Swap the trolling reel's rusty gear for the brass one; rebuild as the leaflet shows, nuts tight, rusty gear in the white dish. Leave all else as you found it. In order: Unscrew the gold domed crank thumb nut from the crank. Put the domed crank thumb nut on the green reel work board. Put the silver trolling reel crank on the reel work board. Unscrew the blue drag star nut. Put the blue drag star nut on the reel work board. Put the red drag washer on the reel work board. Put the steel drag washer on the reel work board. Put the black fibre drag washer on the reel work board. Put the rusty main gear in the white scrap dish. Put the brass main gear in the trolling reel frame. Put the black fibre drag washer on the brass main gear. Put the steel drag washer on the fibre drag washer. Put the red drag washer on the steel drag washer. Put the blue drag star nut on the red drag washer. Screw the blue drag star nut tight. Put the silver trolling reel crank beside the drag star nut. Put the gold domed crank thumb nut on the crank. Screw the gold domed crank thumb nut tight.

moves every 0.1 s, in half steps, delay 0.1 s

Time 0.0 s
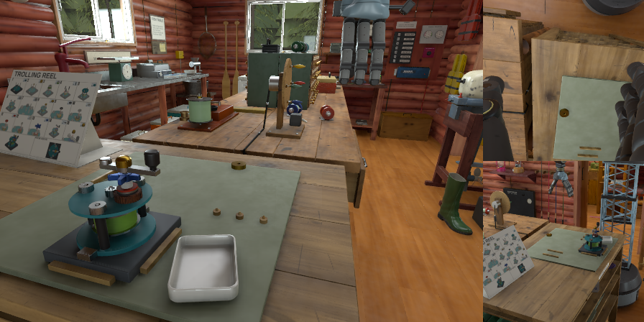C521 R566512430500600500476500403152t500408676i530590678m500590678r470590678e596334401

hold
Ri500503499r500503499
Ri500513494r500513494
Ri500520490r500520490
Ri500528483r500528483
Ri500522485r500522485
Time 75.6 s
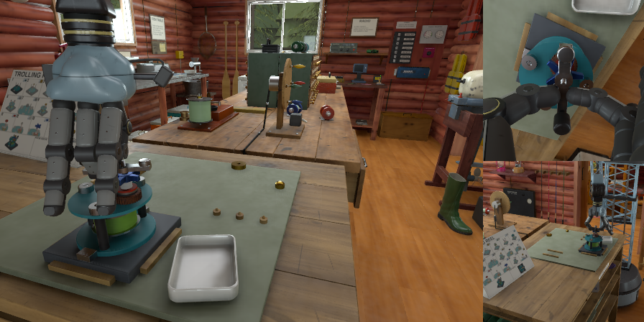C521 R449544351500600499506499400006t500484657i530603673m500514660r470603674e526388361

R500466500500498500500
R501456506500496500500
R508466531500486500500i500498501
R514486560498476498500
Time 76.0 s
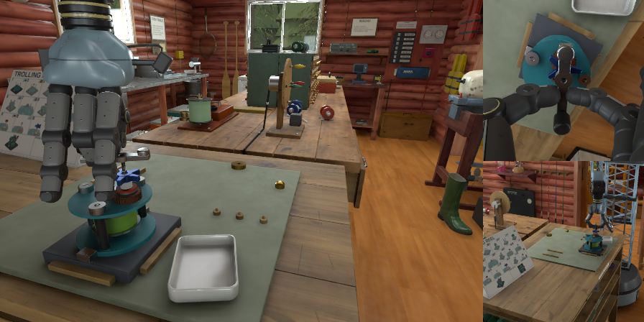C521 R449538352500600499507499400006t500484657i530604672m500513660r470603674e527383361

R520500588496464497500i500496502
R522508604494456497500
R523508610494452497500e546538591
R525512609496452497500i500497501e547542585
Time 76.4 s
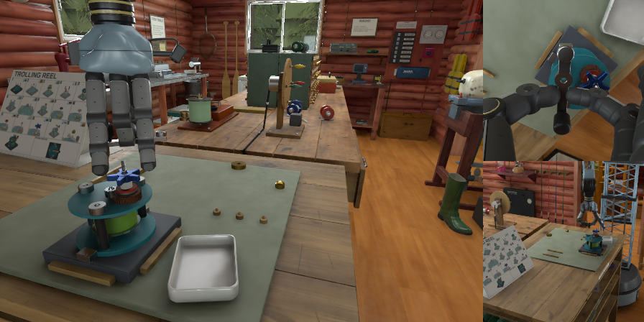C521 R453537368501600497531497405006t500484657i530601674m500513660r470603674e533385375

R525516609496454497500
R524524604496454497500
R519544592496460497500i500497501
R516568575498468498500
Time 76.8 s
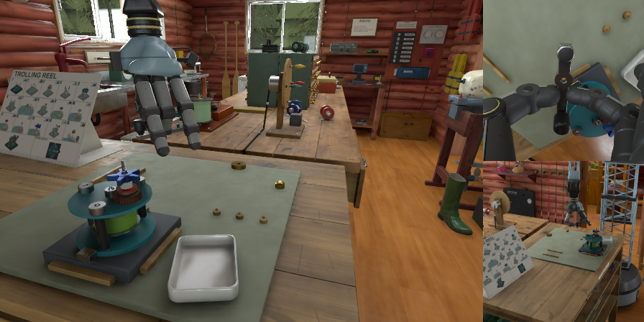C521 R458540391504600495562493422006t500484657i530598675m500513660r470603674e542396391

R510592546500478498500
R505604523500488500500
R503608506
R502600502
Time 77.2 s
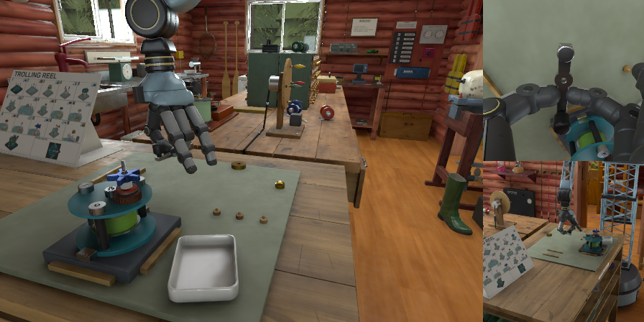C521 R460558402507600494575491434006t500484658i530595676m500513660r470603674e544415394

R498578498
R499554496
R498532498
R500520498
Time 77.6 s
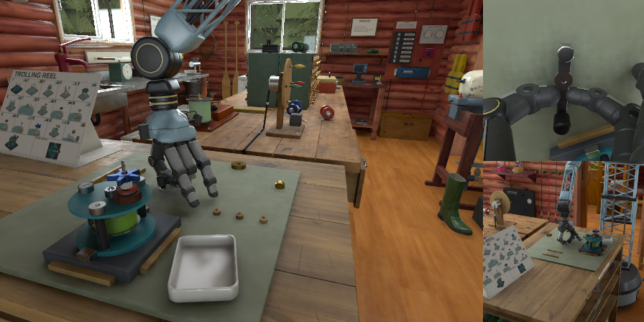C521 R460574402507600494575491434006t500484658i530595676m500513660r470603674e542431390

R500510498
hold
hold
R500508498t500509495m500485491r500501500
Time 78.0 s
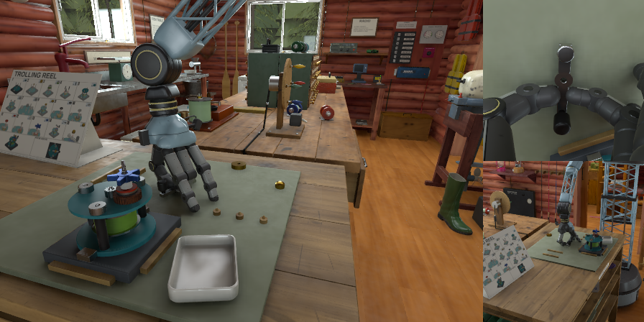C521 R460577402508599494575490434006t500484658i530596675m500513660r470603674e542434389

Rt500500501i500500501m500499500
Rt500499500i500499500m500501500
Ri500499500
Rt500499499m500502500r500498501
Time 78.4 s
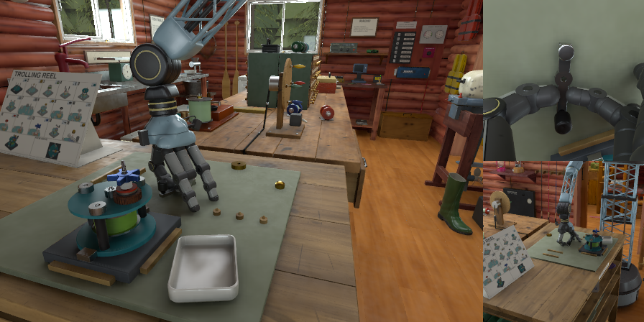C521 R460577403508599493575490434007t500483658i530597675m500513660r470603673e542434389

Rt500498499i500501500m500502500r500503498
Rt500494500i500507497m500506500r500505497
Rt500496500i500513493r500514491
R503506496i500522486r500513491
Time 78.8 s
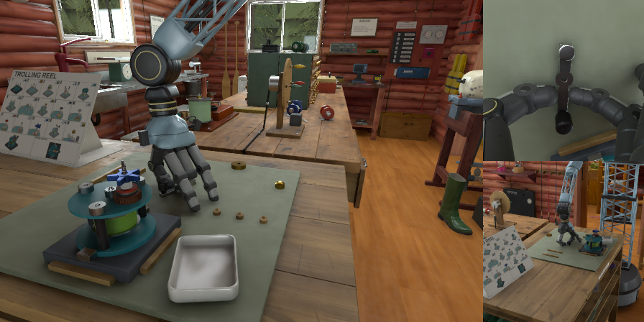C521 R460577403508599494575490434012t500481657i530598674m500516660r470606672e542434389

Ri500519488m500501500r500512491
R503496496t500500501i500518486r500509492
R500484498i500509493r500506495
R498466500t500496501m500503500r500505496
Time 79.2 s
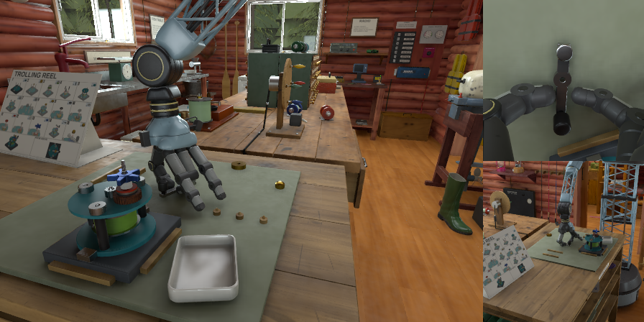C521 R461577402507600494575491434018t500478657i530622659m500520660r470619662e542433389

R500448500t500493500m500507500
R500430498r500503497e505436519
R500410500t500496500r500503497e511420522
R500396498500504500500
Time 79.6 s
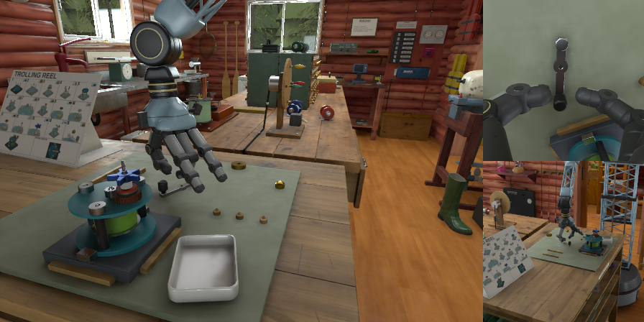C521 R460565402506600495575492434030t500473658i530625657m500526660r470622660e542423392

R497392492500508500500r500504496
R495402475500522500500
R492416454500542500500
R491438438500558500500r500503497
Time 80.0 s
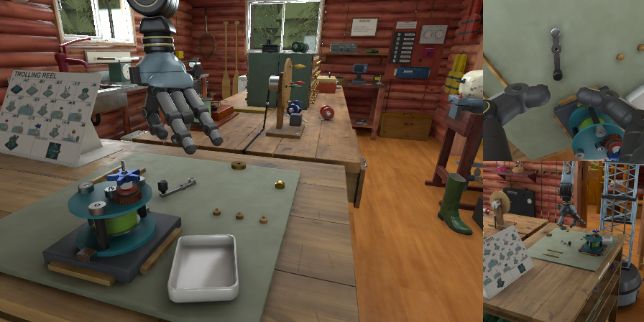C521 R460544399504600495566493426032t500471658i530625657m500526660r470622660e544402394

R490462430502564500500
R488482428502566500500
R488492428502566500500r500503497e474464452
R490494430502566500500
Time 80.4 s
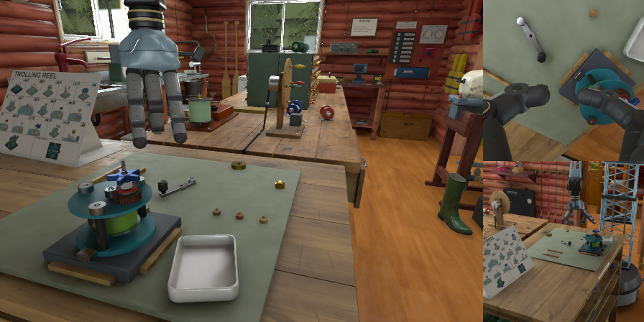C521 R457537384501600495525495403032t500471658i530625657m500526660r470621661e540388386

R490492430502566500500
R488494428502566500500r500503497
R488494428504566501500
R490494428504566499500r500503497
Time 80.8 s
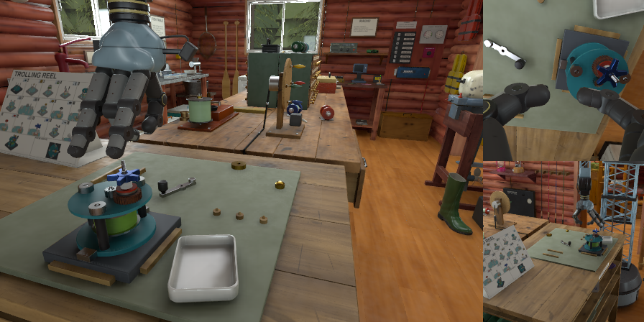C521 R455536369499600497476497403032t500471658i530625657m500526660r470619662e534381374

R488492428502566498500r500503497
R491504436502558498500r500503497
R492524454502542498500r500503497
R496536473500524500500
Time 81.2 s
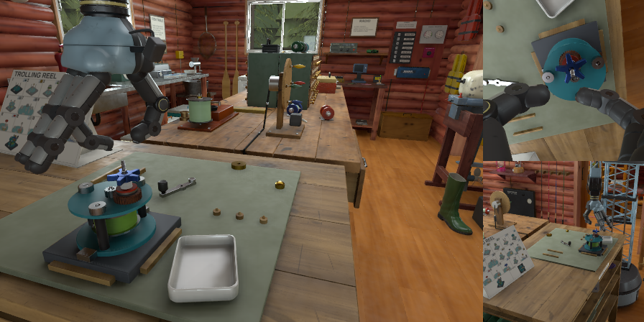C521 R453536355500600500436500423032t500471658i530625657m500527660r470617664e527377357

R499536490500510500500
R500524500r500506495
R500510502r500506495
hold
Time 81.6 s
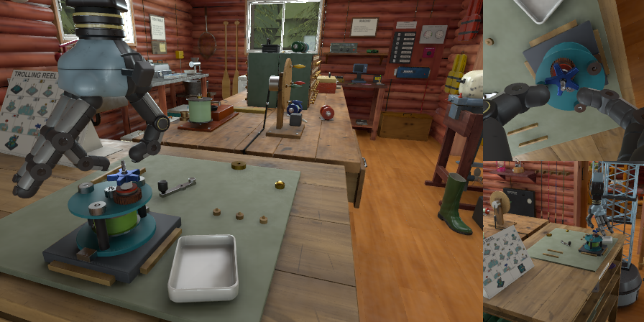C521 R452542353500600500430500428032t500471658i530625657m500527660r470617664e524382352

Rr500505496
Rr500505496
R500500500500492500500r500505496
R500502498500480500500r500504496
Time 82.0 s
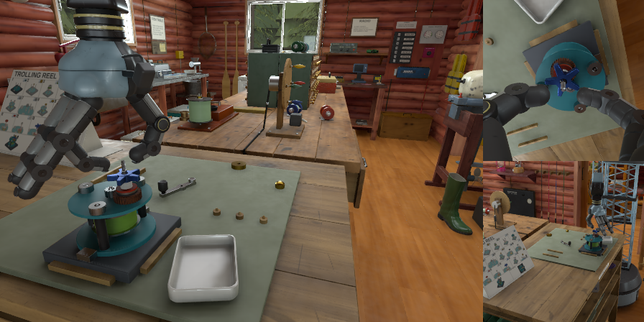C521 R452542353500600500431500428032t500471658i530625657m500527660r470621660e524382352

R500506498500462500500
R498508498500444500500r500503497
R498512498500446500500r500505496
R498518498500460500500
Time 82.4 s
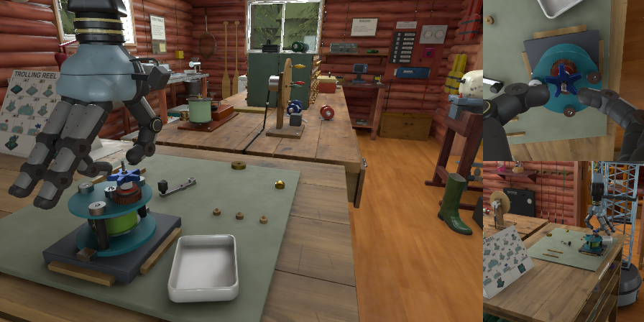C521 R452543353500600500452500412032t500471658i530625657m500527660r470621660e525384355

R500522498500478500500r500503497
R500524498
R500518500t500503500m500497500
R500508500500500500500t500505500m500495500
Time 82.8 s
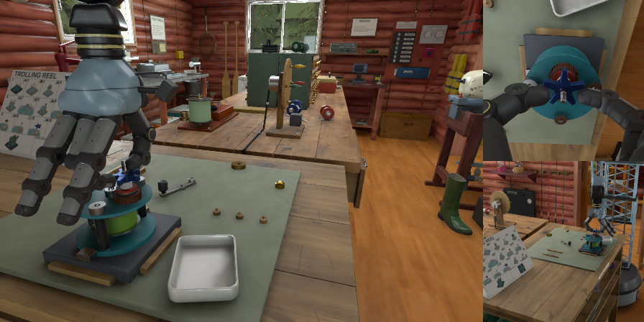C521 R452548352500600500470500405032t500471658i530625657m500526660r470625656e524388358

hold
Rt500504500m500495500
Rt500498500m500495500
Rt500500499m500498499r500499501
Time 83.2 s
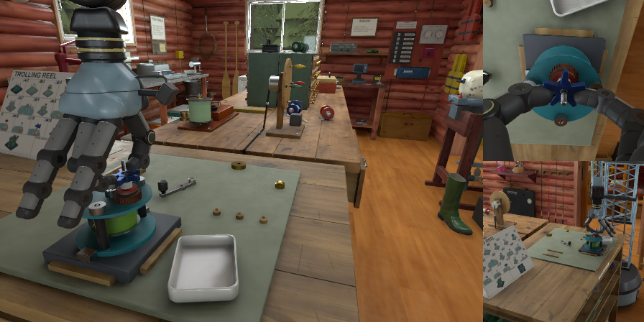C521 R452549353500600500470500405023t500475658i530625657m500522660r470625656e524389358

Rt500504497i500495504m500492496r500495505
Rt500509496i500493506m500487493r500493506
R502498500500484500500t500509495i500493506m500486492r500493506
R500498498500458500500t500510496i500492506m500485493r500492506
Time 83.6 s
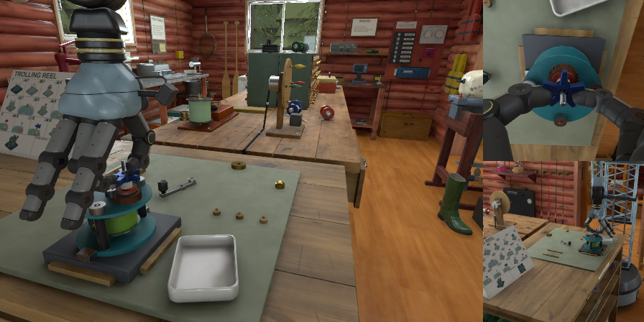C521 R452549352500600500471500404020t500476657i530620661m500519659r470620661e524389357

R501498496500438500500t500507498i500492506m500490496r500492506
R501498496500430500500t500508497i500492506m500488495r500492506
R503498496500428500500i500492505m500487494r500492505
R503498496500430500500t500509495i500492505m500485492r500492505
